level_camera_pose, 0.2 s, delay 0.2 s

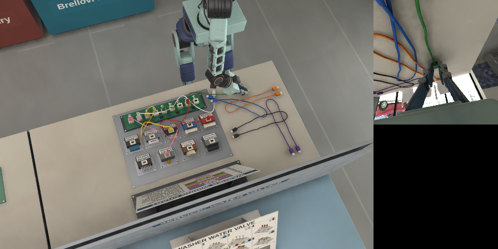R 344 1526 795, 62 77 15, -23 0 97, 15. Base. Camera 1550, 3 93 37, 100 -3 0
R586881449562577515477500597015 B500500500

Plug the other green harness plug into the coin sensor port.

R586880449562577515477500597000
